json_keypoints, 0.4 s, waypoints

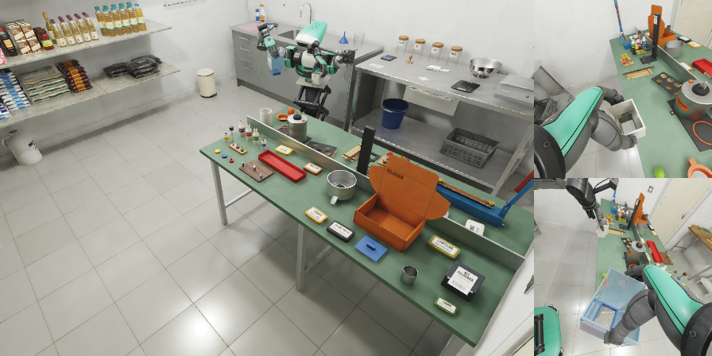R 508 -147 1249, -20 21 -96, 71 70 0, 96, tips 15 -20 118, 21 111 122, 4 110 124, -12 110 121, -28 107 101. L 613 252 1171, 41 -9 -91, -24 -97 -1, 60, tips 15 -8 124, 24 -84 125, 6 -84 125, -10 -43 56, -22 -42 51. Base. Camera 2813 989 2076, -68 -37 -63, -46 89 -3
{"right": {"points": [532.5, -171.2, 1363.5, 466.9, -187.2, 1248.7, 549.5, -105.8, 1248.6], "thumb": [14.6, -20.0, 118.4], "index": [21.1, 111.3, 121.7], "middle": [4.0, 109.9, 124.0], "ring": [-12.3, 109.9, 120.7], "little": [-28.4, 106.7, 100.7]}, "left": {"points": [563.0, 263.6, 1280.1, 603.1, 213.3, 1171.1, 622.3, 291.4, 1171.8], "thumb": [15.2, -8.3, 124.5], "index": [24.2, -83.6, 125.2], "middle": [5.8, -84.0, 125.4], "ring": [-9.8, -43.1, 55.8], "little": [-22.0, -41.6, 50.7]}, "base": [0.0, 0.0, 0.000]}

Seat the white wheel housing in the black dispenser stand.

{"right": {"points": [534.0, -168.3, 1363.9, 468.1, -184.7, 1249.2, 550.7, -103.2, 1248.8], "thumb": [12.7, -10.3, 120.9], "index": [21.1, 104.9, 123.9], "middle": [4.8, 102.4, 125.1], "ring": [-12.3, 102.3, 122.7], "little": [-28.4, 104.6, 101.8]}, "left": {"points": [564.5, 266.2, 1279.0, 606.2, 222.8, 1170.1, 621.9, 286.6, 1170.5], "thumb": [16.6, -33.4, 121.5], "index": [23.4, -70.7, 124.2], "middle": [5.4, -72.0, 123.4], "ring": [-9.9, -43.3, 55.8], "little": [-21.7, -41.6, 50.6]}, "base": [20.1, 35.1, 0.000]}
